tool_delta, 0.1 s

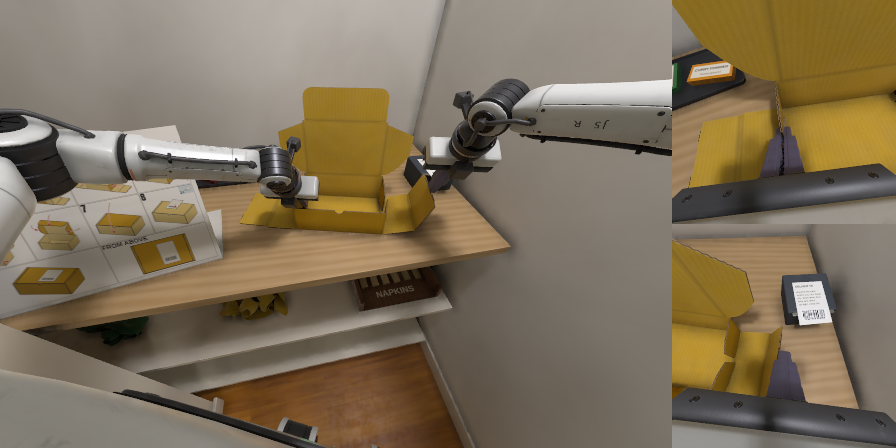R 251 342 477, 5 88 47, 100 0 -9, 0. L -98 427 515, 6 81 59, 100 -1 -9, 3. Base. Head 13 45. Camera 1296, 0 71 71, 100 0 0

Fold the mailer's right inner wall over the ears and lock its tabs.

R500499501500500500500 L493498507501497500497 B500500500
